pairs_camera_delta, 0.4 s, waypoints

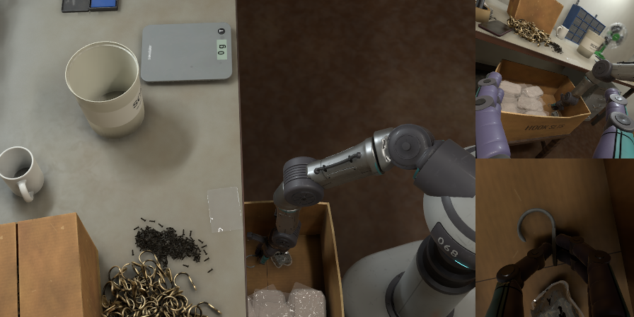R 57 249 1795, -34 44 83, 14 -85 51, 2, tips 0 -7 97, 8 6 97, -8 6 96. L 377 361 1252, -93 -29 25, 30 -95 4, 83, tips 0 50 96, 8 -49 97, -8 -49 97. Camera 2147, -2 -46 -89

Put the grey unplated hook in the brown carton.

R: position x=+0 y=-3 z=-5 grip=+13 thumb thumb_x=+0 thumb_y=-7 thumb_z=+0 index index_x=+0 index_y=+8 index_z=+0 middle middle_x=+0 middle_y=+8 middle_z=+0 | L: position x=+0 y=+0 z=+0
